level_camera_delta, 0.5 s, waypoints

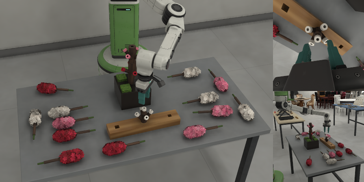R 45 1119 1310, -1 100 2, 44 -2 90, 41. Base. Camera 2005, 1 63 77, 100 -1 0

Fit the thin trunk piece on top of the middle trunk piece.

R502557497497503499500 B500500500
